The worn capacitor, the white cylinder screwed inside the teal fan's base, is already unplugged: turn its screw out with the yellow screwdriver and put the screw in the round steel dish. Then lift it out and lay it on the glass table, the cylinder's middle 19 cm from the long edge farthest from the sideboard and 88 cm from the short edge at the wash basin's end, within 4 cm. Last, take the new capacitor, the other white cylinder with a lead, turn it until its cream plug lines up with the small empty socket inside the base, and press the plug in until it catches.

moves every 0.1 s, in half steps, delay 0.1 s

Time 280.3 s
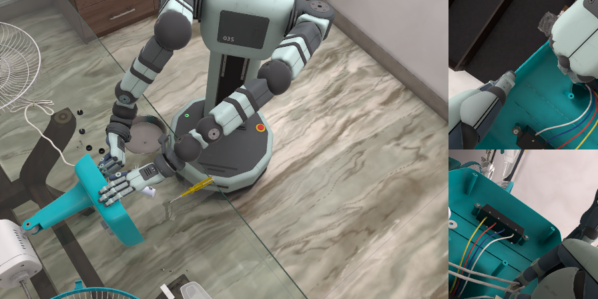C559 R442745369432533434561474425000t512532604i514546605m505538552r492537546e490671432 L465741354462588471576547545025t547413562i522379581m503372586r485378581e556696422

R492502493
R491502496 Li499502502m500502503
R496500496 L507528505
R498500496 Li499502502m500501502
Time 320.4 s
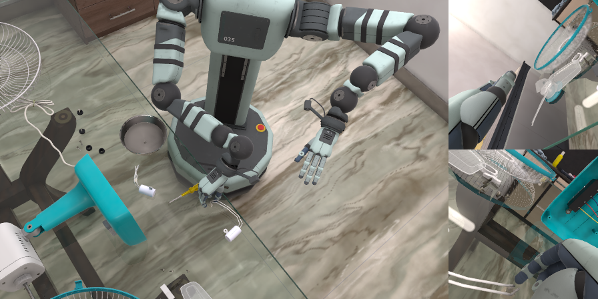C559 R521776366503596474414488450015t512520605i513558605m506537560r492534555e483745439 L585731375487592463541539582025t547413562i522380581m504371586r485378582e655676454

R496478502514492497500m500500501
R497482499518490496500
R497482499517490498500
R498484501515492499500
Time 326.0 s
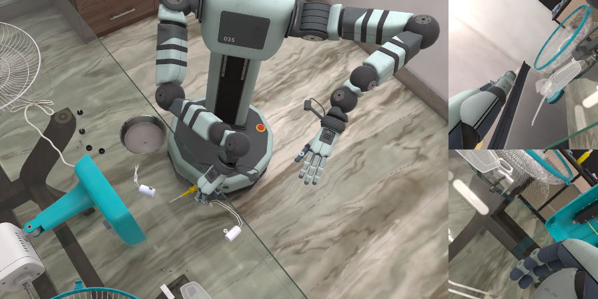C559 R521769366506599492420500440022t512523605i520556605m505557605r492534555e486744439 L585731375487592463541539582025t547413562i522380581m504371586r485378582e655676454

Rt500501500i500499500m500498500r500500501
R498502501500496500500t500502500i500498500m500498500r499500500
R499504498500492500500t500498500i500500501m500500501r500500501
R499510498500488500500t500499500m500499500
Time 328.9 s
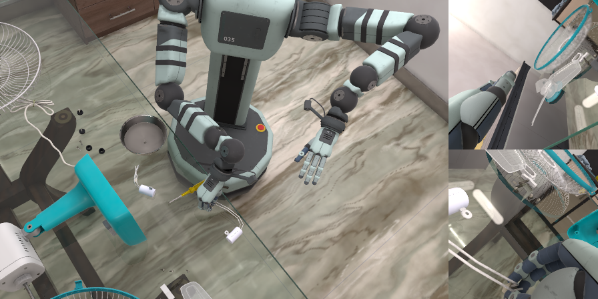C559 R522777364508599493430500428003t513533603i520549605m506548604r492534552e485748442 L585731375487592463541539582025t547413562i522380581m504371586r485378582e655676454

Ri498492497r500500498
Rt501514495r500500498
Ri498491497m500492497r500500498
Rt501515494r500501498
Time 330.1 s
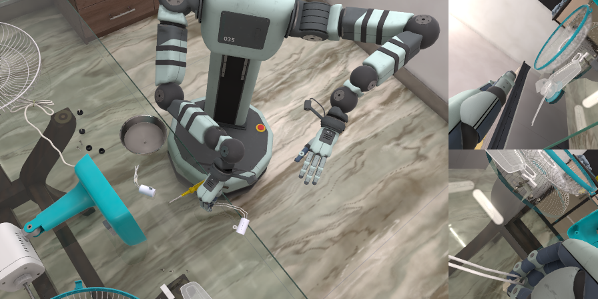C559 R522777364508599493430500428000t514540601i521551606m505537600r492536547e485748442 L585731375487592463541539582025t547413562i522380581m504371586r485378582e655676454

hold
Rt504525485i494472486m500496498
R498498501t502517491i495476489m500499500r499501499
R493496495500506500500t501510496i495479491m500502502r500501498
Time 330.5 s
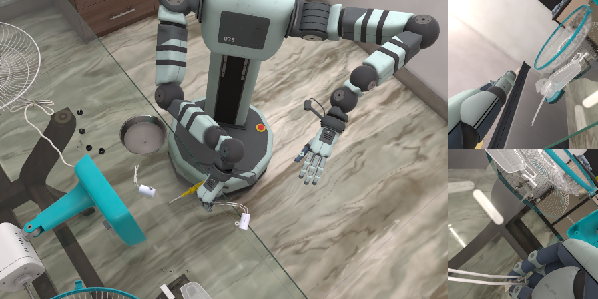C559 R522777364508599493430500428000t513541601i521551606m504534598r492536547e485748442 L585731375487592463541539582025t547413562i522380581m504371586r485378582e655676454

R489492487500512500500t501505498i496481492m500504503r500501499
R488492486500514500500t502506498
R489494487500514500500
R488496488498516501500
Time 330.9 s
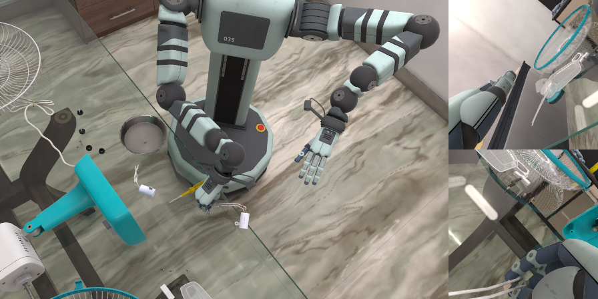C559 R520776361507599492425500434000t513540601i523550606m504534599r492537546e487746440 L585731375487592463541539582025t547413562i522380581m504371586r485378582e655676454

R488498490498518501500
R491498491500518500500
R491496491499518498500
R488498490499518498500
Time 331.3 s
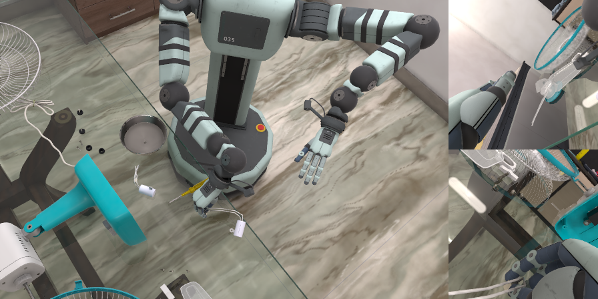C559 R518776358506599491417500444000t513540602i523550606m504535599r492537546e490743438 L585731375487592463541539582025t547413562i522380581m504371586r485378582e655676454

R488498490500516500500t503506498i493481492
R491500491500514500500
R492502493500512500500
R491504491500512500500t503511495i499478490m500501500r500499501
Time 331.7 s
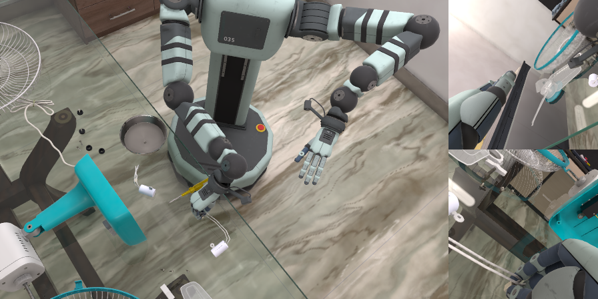C559 R516776356505599491411500454000t514537603i515552606m504535600r492537546e493739436 L585731375487592463541539582025t547413562i522380581m504371586r485378582e655676454

R489506492500510500500t503517492i501477490m500500499
Rt503521489i498476489m500498499
Rt503522488i492477488m500497498
Ri493475487
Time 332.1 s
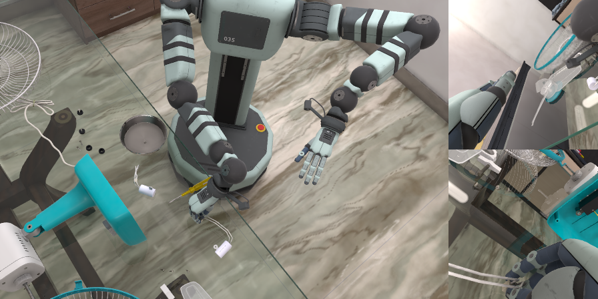C559 R515777354505599490409500459000t514538603i522550606m504535599r492536547e496737435 L585731375487592463541539582025t547413562i522380581m504371586r485378582e655676454

Rm500497498
hold
hold
Rt503514494i495479491m500500501
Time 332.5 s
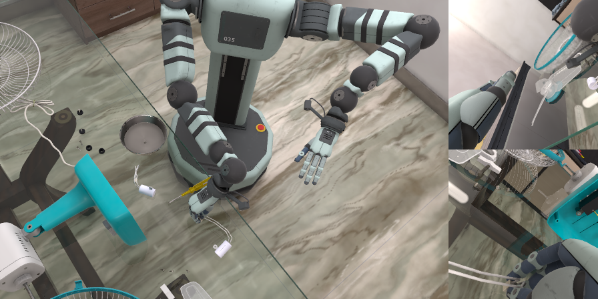C559 R515777354505599490409500459000t513539602i521551606m504534599r492536547e495737435 L585731375487592463541539582025t547413562i522380581m504371586r485378582e655676454

Rt503509497i496482493m500502502
Rt502505498i495484493m500504502
Ri494484494
Rt502506498i497484494m500503502
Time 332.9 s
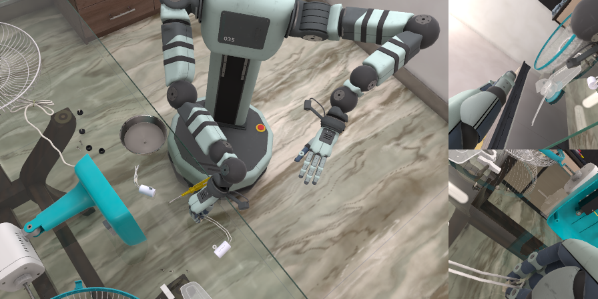C559 R515777354505599490409500459000t513537603i520551606m504535600r492536547e495737435 L585731375487592463541539582025t547413562i522380581m504371586r485378582e655676454

Rt502506498i498485494m501504502
Rt502505499i498486495
Ri497487495m501504502
Rt501503499i498490497m500503502
Rt500501499i499497499m500501500
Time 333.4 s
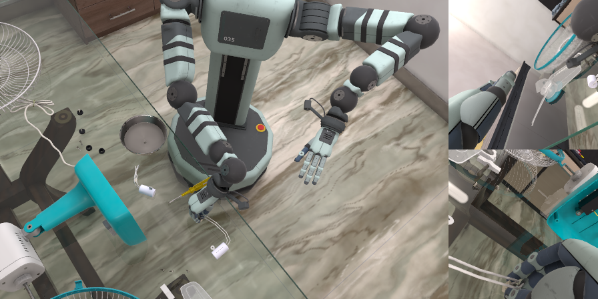C559 R515777354505599490409500459000t514536604i520550606m505537600r492536547e495737435 L585731375487592463541539582025t547413562i522380581m504371586r485378582e655676454

Rt500499500i500500499m499500500
Ri500500499m500501500
R498500501t500498500i499500500m500502501
Ri499500500m500503501
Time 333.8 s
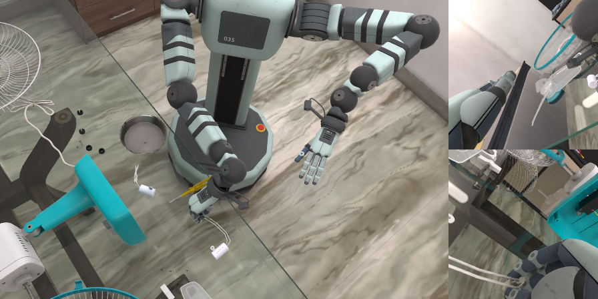C559 R515777354505599490409500459000t514536603i521553606m504536600r492536547e495737435 L585731375487592463541539582025t547413562i522380581m504371586r485378582e655676454

Rt499496500i499502500m500505501
Rt499490501i499505499m501512503r500499502
Rt498484501i500507499m501517504r500498505
Rt499489501i500504499m501515504r500498505
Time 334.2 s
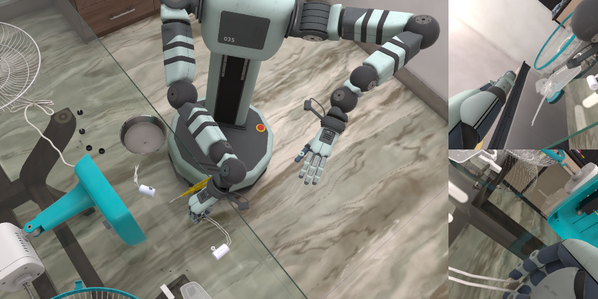C559 R515777354505599490409500459008t514530604i520556606m505544602r492535548e496737435 L585731375487592463541539582025t547413562i522380581m504371586r485378582e655676454

Ri500501500r500499505
Ri500499500m500505501r500500504
R499496503t500499500m500503501
R497482504t500496500i500503499m500505500
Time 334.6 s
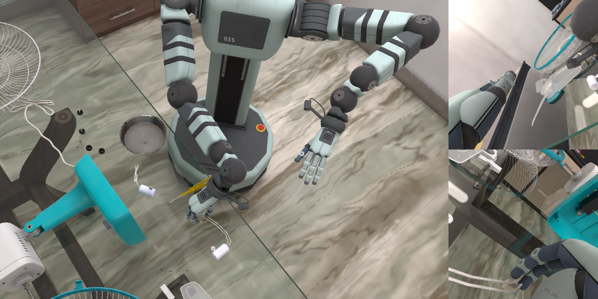C559 R515777354505599490409500459024t513521604i520558606m505557605r492534554e496737435 L585731375487592463541539582025t547413562i522380581m504371586r485378582e655676454

R496468504500496500500i500503500r500500501
R493470504497488499500i500503500m500503500
R495480503497480499500
R496486500496478497500
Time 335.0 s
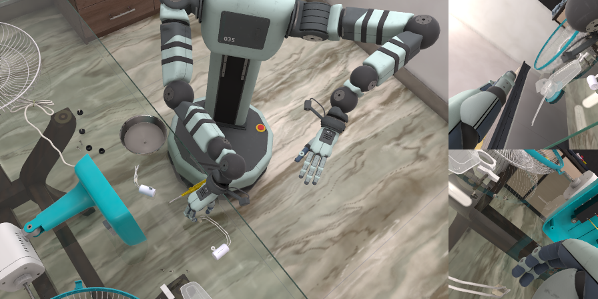C559 R514772354505599490411500454031t513518604i520561605m505561605r492534555e493737434 L585731375487592463541539582025t547413562i522380581m504371586r485378582e655676454

R496486497496478497500
R496488500497480499500
R498488501497484499500
hold
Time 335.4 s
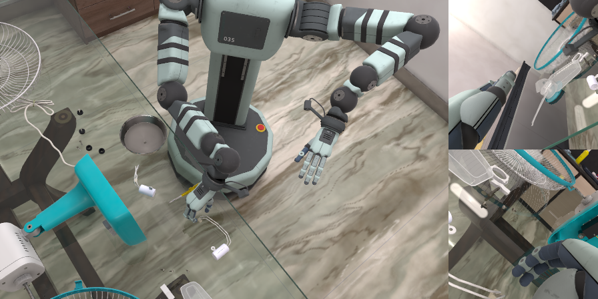C559 R514770353508599489419500441031t513517604i520561605m505561605r492534555e488740436 L585731375487592463541539582025t547413562i522380581m504371586r485378582e655676454

hold
R498500501500498500500
hold
R497498504
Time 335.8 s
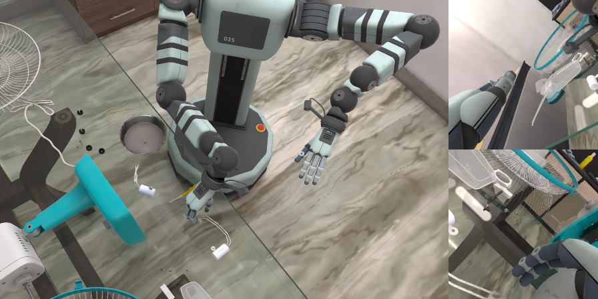C559 R514769353508599489421499439031t513517604i520561605m505561605r492534555e487741436 L585731375487592463541539582025t547413562i522380581m504371586r485378582e655676454

hold
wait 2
Rt500497501i500504501m500497498
Rt500488502i498513502m499486489
Rt500479500i496522500m499477474
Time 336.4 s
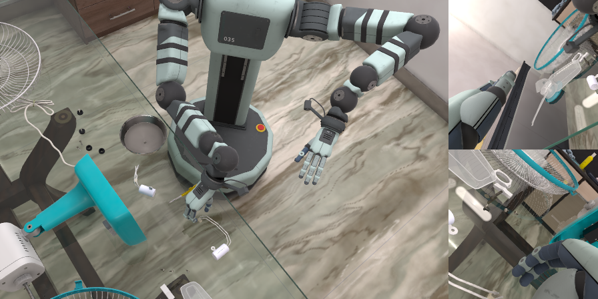C559 R514769353508599489421499439032t513517604i520562606m505561605r492534555e487741437 L585731375487592463541539582025t547413562i522380581m504371586r485378582e655676454

Rt500477498i495522497m500480467
Rt500483497i495514496m501490473
Rm501497485
Ri498503499
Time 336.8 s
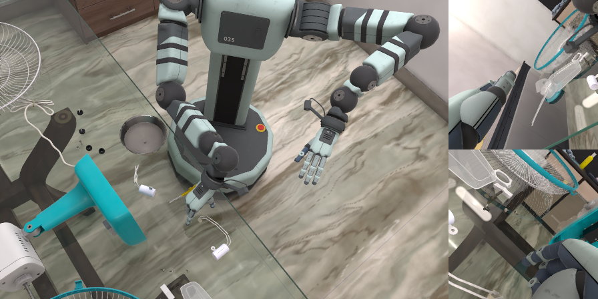C559 R514769353508599489421500439056t512493604i515586604m505537571r492534555e487741437 L585731375487592463541539582025t547413562i522380581m504371586r485378582e655676454

Ri499501500m500500496
hold
hold
Rm500500499
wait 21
Rt500504501i500496501
Rt500509502i500491502
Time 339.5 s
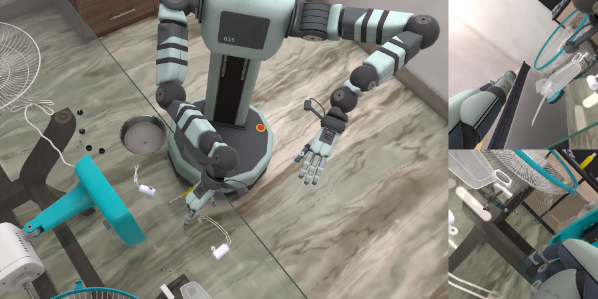C559 R514769353508599489421499439061t512490603i513589604m505536563r492534555e487741437 L585731375487592463541539582025t547413562i522380581m504371586r485378582e655676454

Rt500512501i500488501
Rt500513501i500488501
Rt500511500i500489500
Rt500510500i500489500
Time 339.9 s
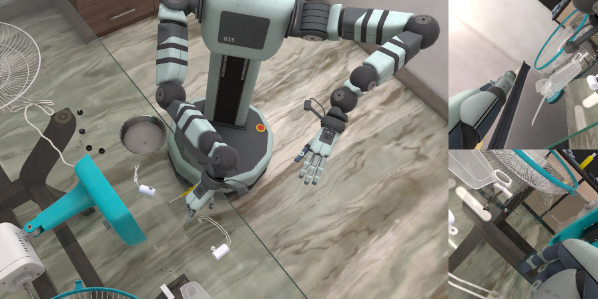C559 R514769353508599489421499439040t512503605i513575605m505536563r492534555e487741437 L585731375487592463541539582025t547413562i522380581m504371586r485378582e655676454

Rt500511500i500489500
Rt500511500i500489500
Rt500509500i500489500
Rt500508500i500494500
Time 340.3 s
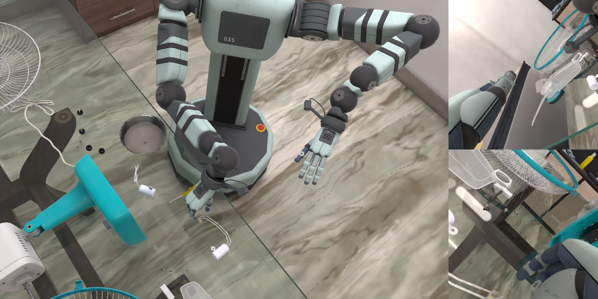C559 R514769353508599489421499439021t512516605i513561606m505536563r492534555e487741437 L585731375487592463541539582025t547413562i522380581m504371586r485378582e655676454

Rt500509500i500494500
Rt500504500i500496500
Rt500502500i500498500
Rt500505499i500494499m500500499r500500499
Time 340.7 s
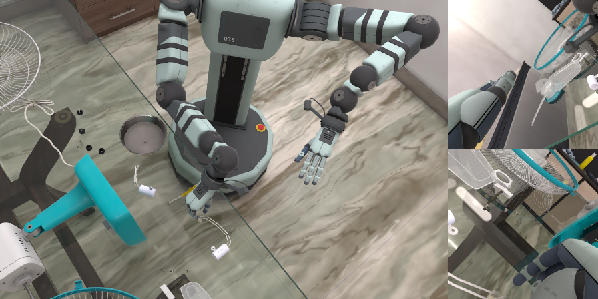C559 R514769353508599489421500439009t513523605i513554606m505536563r492534555e487741437 L585731375487592463541539582025t547413562i522380581m504371586r485378582e655676454

Rt500502500i500499500m500501500r500499500
R498502501r500500501
R499506498r500500501
R501512497499496498500
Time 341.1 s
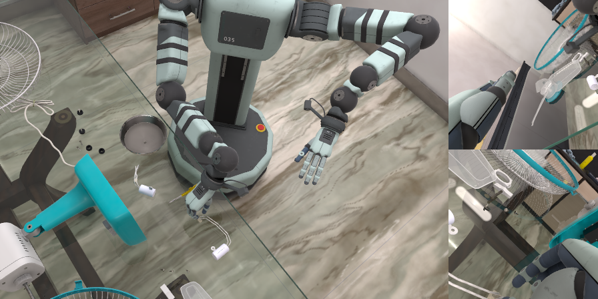C559 R514770353508599489421500439007t513526605i513553606m505537562r492533556e487741437 L585731375487592463541539582025t547413562i522380581m504371586r485378582e655676454

R500518496499494498500
R496522497m500499500
R497520499500498500500
R500516500
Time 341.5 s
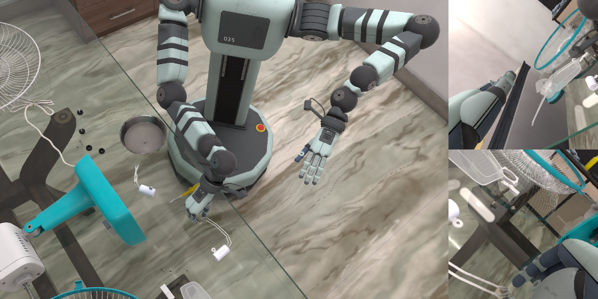C559 R514774352509599489423500437007t513525605i513553606m505537563r492534556e487742437 L585731375487592463541539582025t547413562i522380581m504371586r485378582e655676454

R499514503
R499510503
hold
R499502503
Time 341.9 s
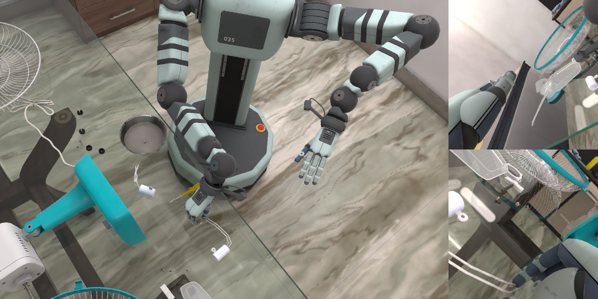C559 R514777352509599489423500436007t513525605i513553606m505536563r492534556e488743438 L585731375487592463541539582025t547413562i522380581m504371586r485378582e655676454

hold
hold
hold
R497494499
R498492496
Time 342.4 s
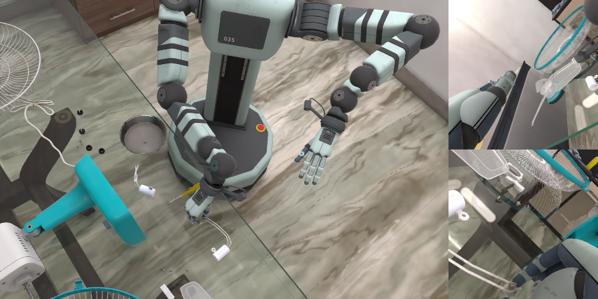C559 R514777352509599489423500436007t513525605i513553606m505536563r492534556e488743438 L585731375487592463541539582025t547413562i522380581m504371586r485378582e655676454

hold
R498496501
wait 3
Rt500505500i500496500
R496500502t500506500i500494500
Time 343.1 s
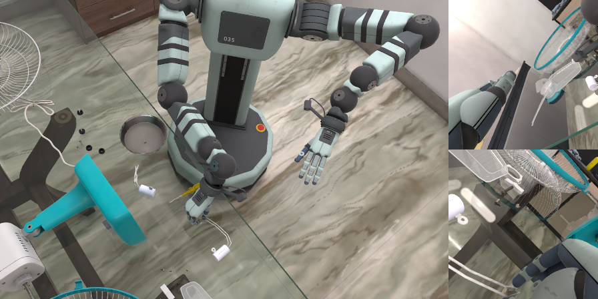C559 R514776351509599489423500436007t513525605i513553606m505536563r492534556e488742437 L585731375487592463541539582025t547413562i522380581m504371586r485378582e655676454

Rt500506500i501494500
hold
Rt501509497i501491497m500500499r500500499
Rt502514494i502486494m500500497r500500497
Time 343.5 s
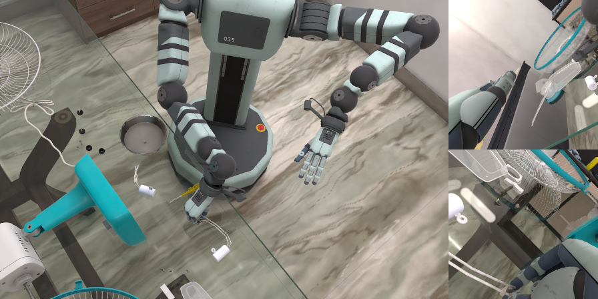C559 R514776351509599489423500436000t512530605i514549606m505536563r492534556e488742437 L585731375487592463541539582025t547413562i522380581m504371586r485378582e655676454

Rt502515494i503484493
Rt502511495i502489495m500500497
Rm500500497r500500498
Rt501510496i500491496r500500498
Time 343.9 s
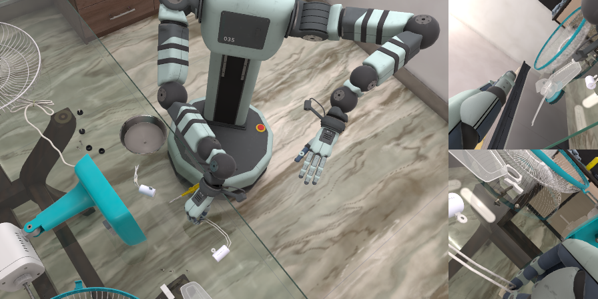C559 R514776351509599489423500436000t513532604i515546605m505536560r492534553e488742437 L585731375487592463541539582025t547413562i522380581m504371586r485378582e655676454

Rt500505499i500496499m500500497r500500498
Rt501505499r500500498
Ri501495498m500501499r500501499
Rt501508498i501492498r500501499
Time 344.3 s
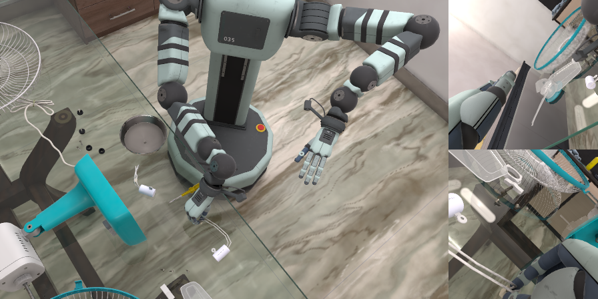C559 R514776351509599489423500436000t513531604i513547605m505536556r492534551e488742437 L585731375487592463541539582025t547413562i522380581m504371586r485378582e655676454

Rt501509497i501491497r500501499
hold
Rt502511496i502489495m500500499r500501499
hold
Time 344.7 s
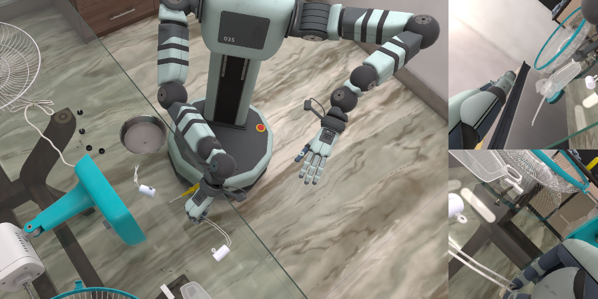C559 R514776351509599489423500436000t513532604i513547605m505537556r492535550e488742437 L585731375487592463541539582025t547413562i522380581m504371586r485378582e655676454

R499498503t501510497i501491497
R499496503t501507498i501495499m500500501r500499501
Ri501494498m500499502r500499502
R499496503t501508497i501492497
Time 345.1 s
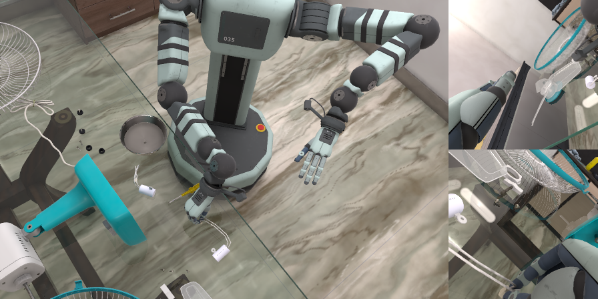C559 R514776351509599489423500436000t513532604i514546605m505537555r492536549e488742437 L585731375487592463541539582025t547413562i522380581m504371586r485378582e655676454

Rt502510497i502490497m500500499r500501500
R498496501t502511496i502490496r500501498
Rt502512496i502489496m500500498
Ri501488495m500500498r500501498
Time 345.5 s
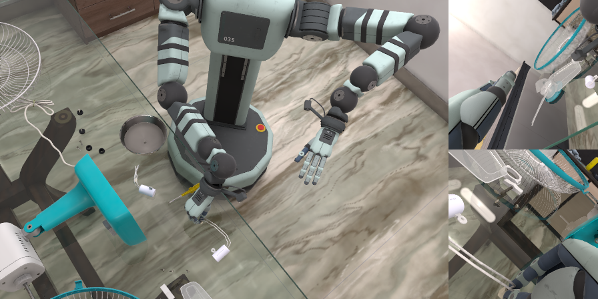C559 R514776351509599489423500436000t513533604i514546605m505537556r492535550e488742437 L585731375487592463541539582025t547413562i522380581m504371586r485378582e655676454

hold
hold
Rm500501498r500500499
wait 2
Rt503517493i503483492
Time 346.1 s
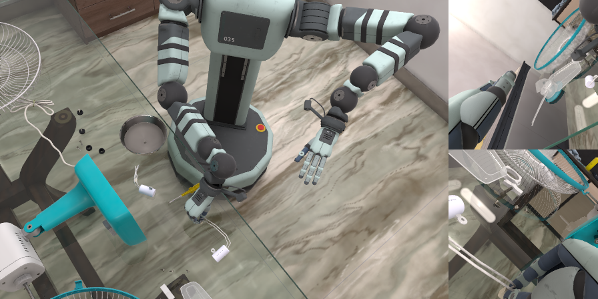C559 R514775351509599489423500436000t513534604i514545605m505538553r492536547e488742437 L585731375487592463541539582025t547413562i522380581m504371586r485378582e655676454

Rt503518492i504482491
Rt503518492
Ri503482491
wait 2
Rt504523488i505477487
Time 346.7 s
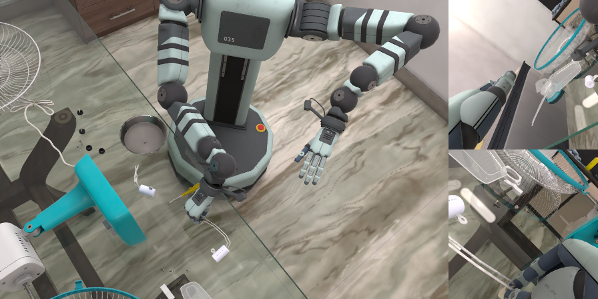C559 R514775351509599489423500436000t513534604i514545605m505538552r492536547e488742437 L585731375487592463541539582025t547413562i522380581m504371586r485378582e655676454

Rt504525487i505475486
hold
Rt504524488
hold
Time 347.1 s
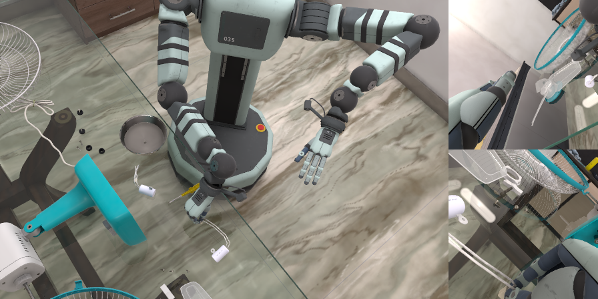C559 R514775351509599489423500436000t513535603i514545605m505538552r492536547e488742437 L585731375487592463541539582025t547413562i522380581m504371586r485378582e655676454

hold
hold
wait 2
R499494503501494506500
R502492504499490512500
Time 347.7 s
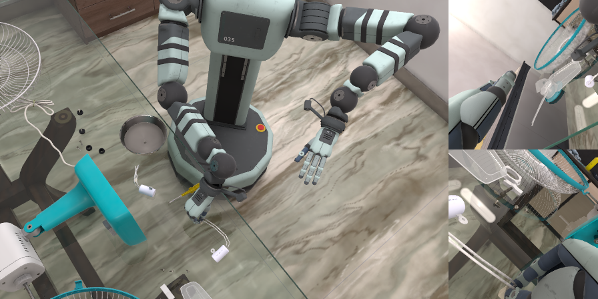C559 R514775351509599489423500436000t513535603i514545605m505538552r492536547e488742437 L585731375487592463541539582025t547413562i522380581m504371586r485378582e655676454

R504490503497488517500
R504488503499484521500
R505486502499484521500
R505486502497484521500
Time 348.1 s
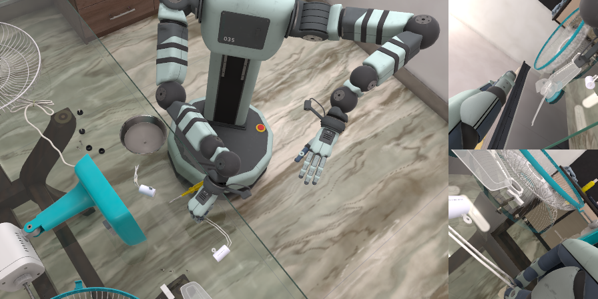C559 R514774351498599489430491430000t514536603i514545605m505538552r492536547e487740436 L585731375487592463541539582025t547413562i522380581m504371586r485378582e655676454

R504488503497484521500
R502486504499484521500i506474485
R504486503499484521500
R506486504497484521500
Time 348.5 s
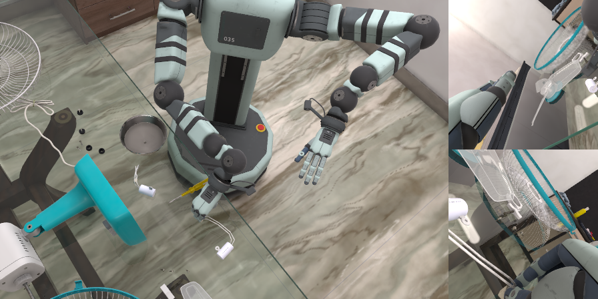C559 R515771351484598486441479422000t514536603i514545605m505538552r492536547e486738435 L585731375487592463541539582025t547413562i522380581m504371586r485378582e655676454

R504486503497484521500
R502486504499484521500
R502484504499484521500
R504484504499484521500
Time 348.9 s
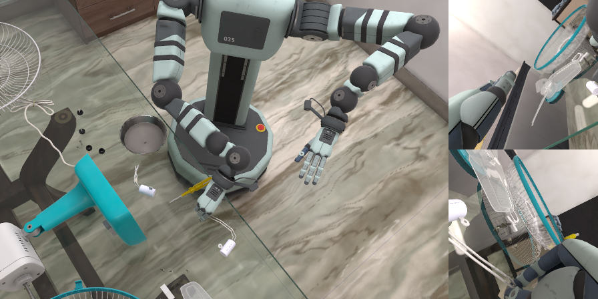C559 R516768351469593482456469416000t514536603i514545605m505538552r492536547e484735433 L585731375487592463541539582025t547413562i522380581m504371586r485378582e655676454

R504484504499484521500
R504482504497484521500
R502482504497484521500
R502482504499484521500
